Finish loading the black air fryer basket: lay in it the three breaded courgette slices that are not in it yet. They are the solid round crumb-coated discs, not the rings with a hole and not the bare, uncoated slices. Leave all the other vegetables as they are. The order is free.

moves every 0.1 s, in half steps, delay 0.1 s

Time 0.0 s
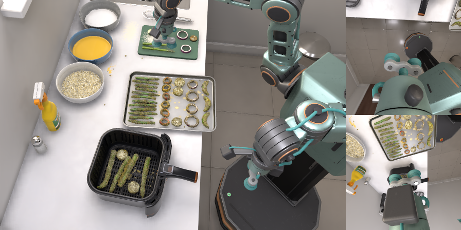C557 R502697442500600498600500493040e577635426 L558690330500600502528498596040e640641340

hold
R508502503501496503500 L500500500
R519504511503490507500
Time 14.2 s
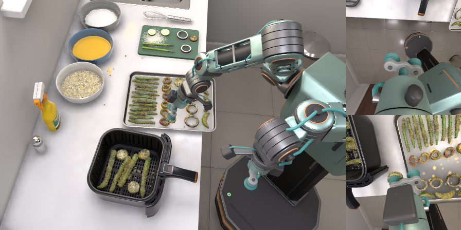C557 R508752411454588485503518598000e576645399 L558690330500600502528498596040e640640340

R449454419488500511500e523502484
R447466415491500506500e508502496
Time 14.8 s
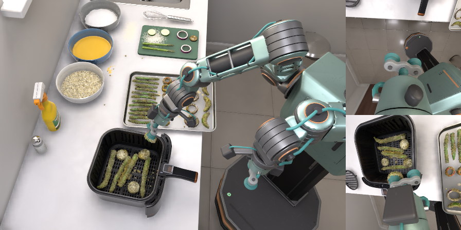C557 R490742382456586476501527596000e573647397 L558690330500600502528498596040e640641340

R443498410519502469500e439542479
R444500412520502468500e424552486
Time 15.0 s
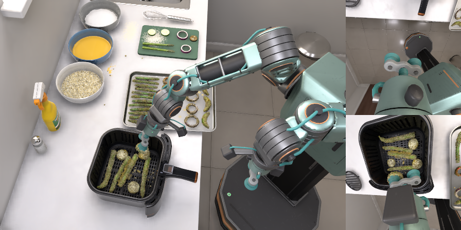C557 R486742374464591479502524597000e570649396 L558690330500600502528498596040e640641340

R449500416518502471500e416560491
R457500431515502479500e431556494
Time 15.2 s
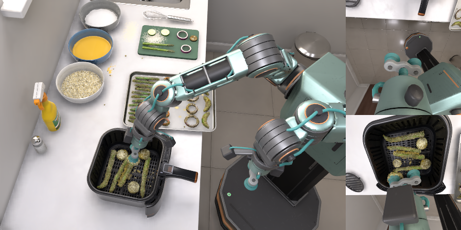C557 R478742362478596485506516598000e557658395 L558690330500600502528498596040e640641340

R471498451511502488500e450546495
R485498475506500495500e477526494
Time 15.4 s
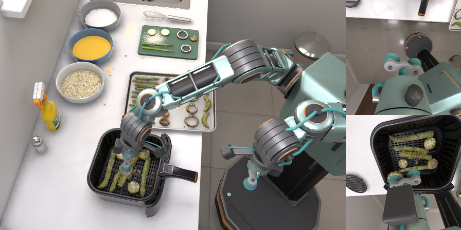C557 R474742356483598488507514599000e551662396 L558691330500600502528498596040e640641340

R497498493506500499500e495510494
Re502504494
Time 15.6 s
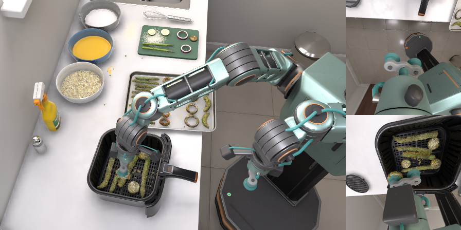C557 R474742355484598487507514599000e550663396 L558690330500600502528498596040e640640340

hold
R500504500510502500500
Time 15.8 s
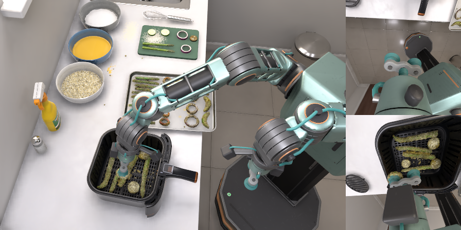C557 R474742356483598487507514599000e550663396 L558690330500600502528498596040e640641340

R497518498514502497500
R495536494518502495500
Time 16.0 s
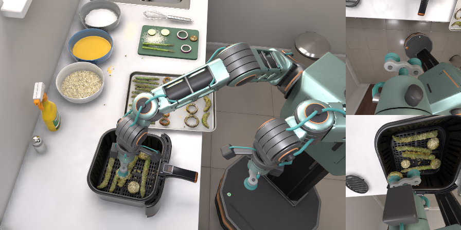C557 R474744355484598490507511599000e549665395 L558690330500600502528498596040e640641340

R491552492523502492500
R490566490528502491500
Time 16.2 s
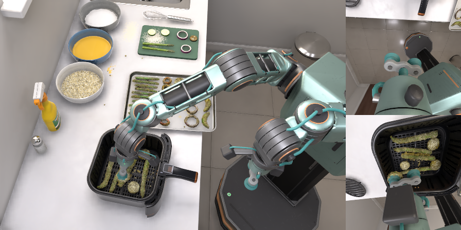C557 R473749354487599496508505600000e546670392 L558690330500600502528498596040e640641340

R491576492530502492500
R494578491527502497500
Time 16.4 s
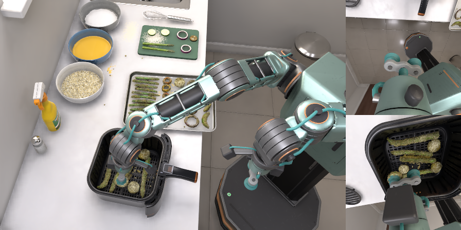C557 R472755354490599503508498600000e544674391 L558690330500600502528498596040e640641340

R496564495515500503500
R500546500503500509500
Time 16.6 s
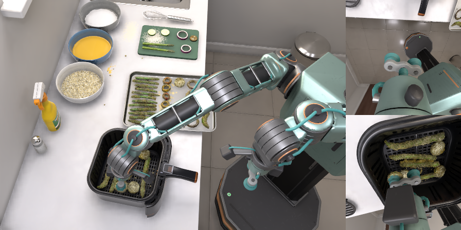C557 R471765353490599510508491599000e542684386 L558691330500600502528498596040e640641340

R502532501500500510500
R502522501503500507500
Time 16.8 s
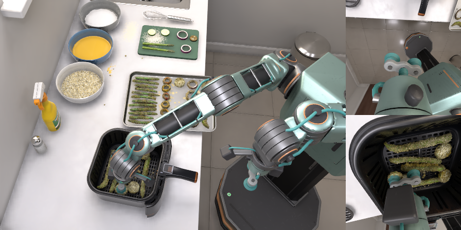C557 R471769353486599507508494599000e543684385 L558690330500600502528498596040e640641340

R501512503
hold
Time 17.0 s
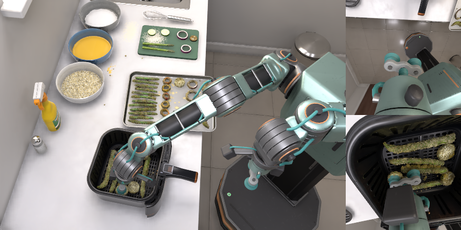C557 R471770353485599506508495600000e543684384 L558690330500600502528498596040e640641340

R500500500
hold
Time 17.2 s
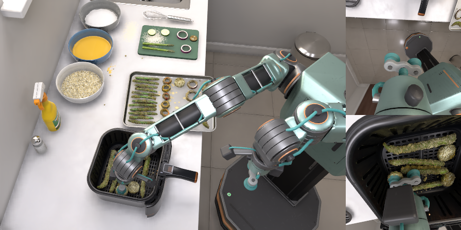C557 R471771353485599506508495600000e543684384 L558690330500600502528498596040e640641340

R502500501500500500530
hold
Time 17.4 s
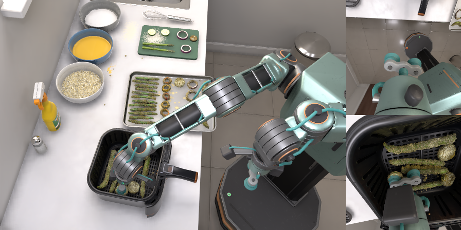C557 R471771353484599504508497600000e543684385 L558690330500600502528498596040e640641340

hold
hold
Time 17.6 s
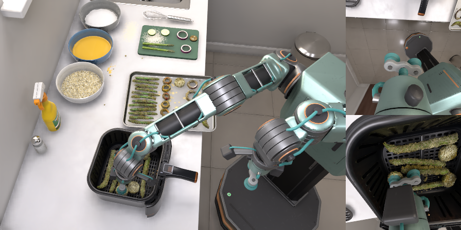C557 R471771353484599504508497600040e543684385 L558690330500600502528498596040e640641340

hold
hold
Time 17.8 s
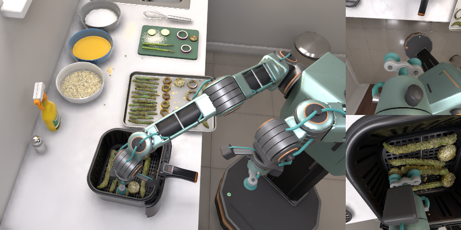C557 R471771353485599506508495600040e543684384 L558690330500600502528498596040e640641340

hold
R500480500
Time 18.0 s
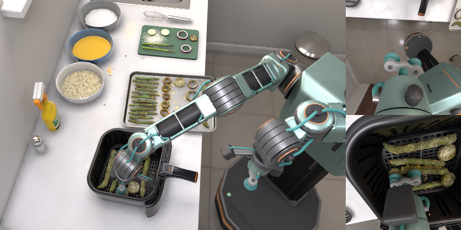C557 R471771353485599506508495600040e543684384 L558690330500600502528498596040e640641340

R502454501
R506428509502500501500
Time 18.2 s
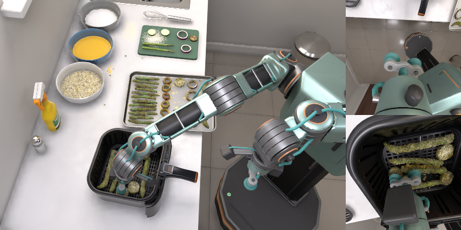C557 R471766353485599506508495600040e544682385 L558690330500600502528498596040e640641340

R511412522
R521416546499500504500e545430512
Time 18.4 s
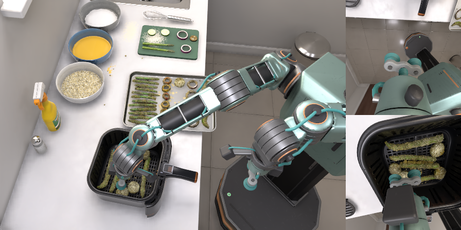C557 R472756355484598507508494600040e547675387 L558690330500600502528498596040e640641340

R530432569496500509500
R533452582487500518500
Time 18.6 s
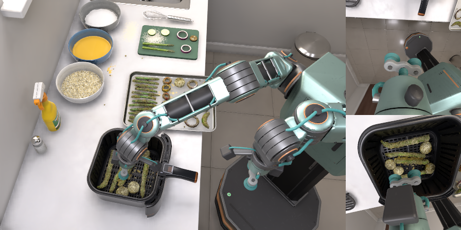C557 R475749363480598505508496600040e554666388 L558690330500600502528498596040e640641340

R536472588480500525500
R537486587477498526500
